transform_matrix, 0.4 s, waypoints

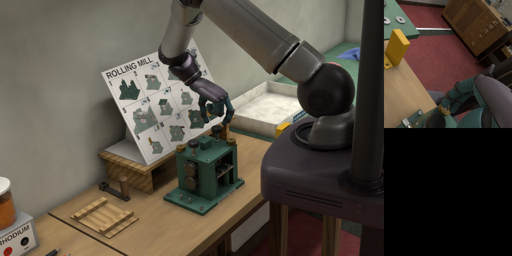R 437 -209 210, 0 0 -100, -97 -24 0, 39, tips 14 20 125, 23 74 125, 7 74 125, -9 40 66, -21 39 60. Camera -195 950 798, 48 -77 -42, -86 -50 -6
matrix: 0.241 -0.970 -0.001 0.437 -0.970 -0.241 -0.001 -0.209 0.001 0.001 -1.000 0.210; gripper: 0.039; thumb: 0.014 0.020 0.125; index: 0.023 0.074 0.125; middle: 0.007 0.074 0.125; ring: -0.009 0.040 0.066; little: -0.021 0.039 0.060

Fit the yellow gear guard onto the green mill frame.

matrix: 0.244 -0.970 0.002 0.435 -0.970 -0.244 0.001 -0.212 -0.001 -0.002 -1.000 0.214; gripper: 0.040; thumb: 0.015 0.018 0.125; index: 0.023 0.076 0.125; middle: 0.006 0.075 0.125
